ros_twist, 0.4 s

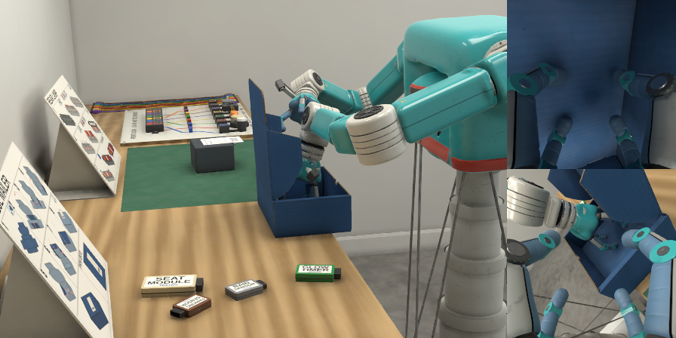R 392 -133 969, 23 92 -33, -7 -32 -95, 79, tips 0 -47 123, 46 0 124, 0 46 123, -46 0 124. L 458 60 825, 34 1 -94, 66 71 25, 62, tips 0 37 123, 39 0 123, 0 -38 123, -37 0 123. Base. Camera 713 1724 1372, -10 -96 -26, -99 12 -4

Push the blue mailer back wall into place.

right_twist: {linear: {x: -0.032, y: -0.216, z: -0.026}, angular: {x: -1.20, y: -0.55, z: 1.17}}
right_gripper: {position: 0.115}
right_thumb: {thumb_x: 0.000, thumb_y: -0.018, thumb_z: 0.001}
right_index: {index_x: 0.020, index_y: 0.000, index_z: 0.000}
right_middle: {middle_x: 0.000, middle_y: 0.020, middle_z: 0.000}
right_ring: {ring_x: -0.020, ring_y: 0.000, ring_z: 0.000}
left_twist: {linear: {x: 0.029, y: -0.041, z: 0.025}, angular: {x: -0.01, y: 0.00, z: 0.00}}
left_gripper: {position: 0.070}
left_thumb: {thumb_x: 0.000, thumb_y: 0.000, thumb_z: 0.000}
left_index: {index_x: -0.003, index_y: 0.000, index_z: -0.001}
left_middle: {middle_x: 0.000, middle_y: 0.003, middle_z: 0.000}
left_ring: {ring_x: 0.000, ring_y: 0.000, ring_z: 0.000}
cmd_vel: {linear: {x: 0.000, y: 0.000}, angular: {z: 0.000}}
